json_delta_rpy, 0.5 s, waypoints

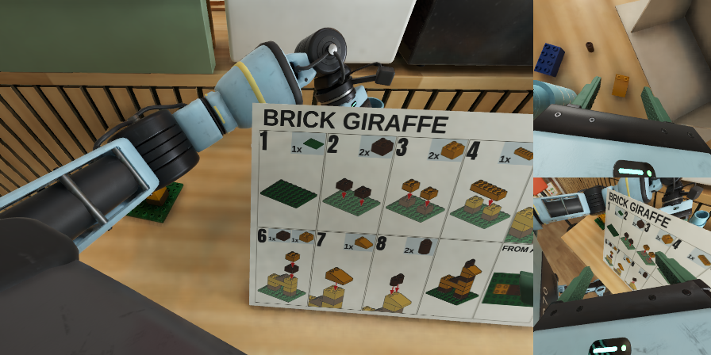R 382 -114 275, 20 79 -57, 97 -25 -1, 110. L 625 12 72, -13 -60 -79, -98 21 0, 72. Base. Camera 212 32 436, 59 27 -76, 42 -91 0

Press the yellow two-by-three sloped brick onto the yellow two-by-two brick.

{"left": {"position": {"x": -4.3, "y": -19.5, "z": -38.9}, "rotation": {"roll": -0.5, "pitch": -0.2, "yaw": 0.0}, "grip": 0.39}, "base": {"forward": -0.3, "left": 0.1, "turn_left": 0.0}}
